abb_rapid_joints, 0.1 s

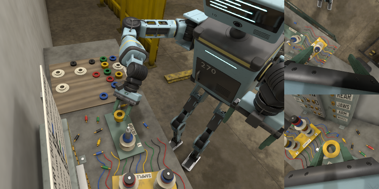R joints 115 39 -96 98 -118 57 52, 639 -150 1022, 62 19 -76, 30 -95 0, 48. L joints 140 39 -87 78 -71 115 -136, 506 268 1259, 0 0 -100, 0 100 0, 110. Torso joints 452. Base. Camera 985 259 1755, -51 -44 -74, -72 69 9
T_ROB_R: MoveAbsJ [114.6,38.8,-96.0,97.8,-118.4,57.4,51.7], vmax, fine, tool0;
T_ROB_R: g_MoveTo 47.7;
T_ROB_L: MoveAbsJ [140.4,38.9,-86.6,77.8,-70.8,115.4,-136.0], vmax, fine, tool0;
T_ROB_L: g_MoveTo 110.0;
Set_torso [451.6];
Set_base [0.0,0.0,0.0];

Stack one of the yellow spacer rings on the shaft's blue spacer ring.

T_ROB_R: MoveAbsJ [114.1,33.0,-95.8,96.5,-120.7,59.4,56.2], vmax, fine, tool0;
T_ROB_R: g_MoveTo 38.1;
T_ROB_L: MoveAbsJ [140.3,38.9,-86.7,77.9,-70.8,115.3,-136.0], vmax, fine, tool0;
